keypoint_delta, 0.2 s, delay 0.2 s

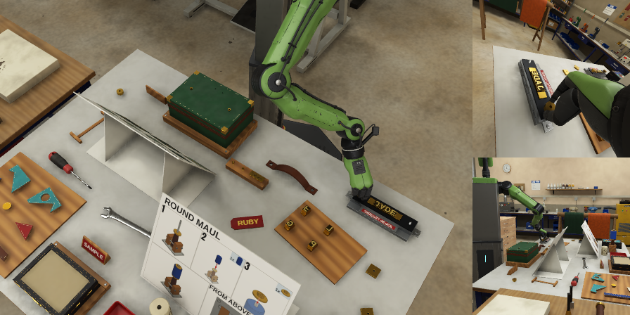R 375 1284 787, 11 99 -2, 18 -4 -98, 8, tips 16 31 124, 15 64 125, 7 44 66, -10 41 59. Base. Camera 2150, -1 81 58, 100 1 0

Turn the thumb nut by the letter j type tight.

R485503514540493461507495482t501518494i504478492m500501497r500501498 B500500500
